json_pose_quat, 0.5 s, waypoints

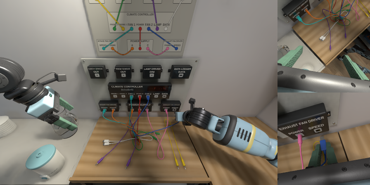R 592 -258 126, 71 -2 -70, -3 -100 0, 15. L 429 268 301, 22 -30 -93, -81 -58 -1, 110. Base. Head 0 34. Camera 179 0 580, 83 0 -55, 0 -100 0
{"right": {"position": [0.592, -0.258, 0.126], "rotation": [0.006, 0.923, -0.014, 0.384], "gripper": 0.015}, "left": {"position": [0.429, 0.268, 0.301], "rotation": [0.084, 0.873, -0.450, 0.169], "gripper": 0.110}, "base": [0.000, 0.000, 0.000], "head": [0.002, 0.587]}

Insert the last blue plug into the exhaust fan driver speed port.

{"right": {"position": [0.618, -0.250, 0.126], "rotation": [0.008, 0.921, -0.017, 0.390], "gripper": 0.000}, "head": [0.002, 0.586]}
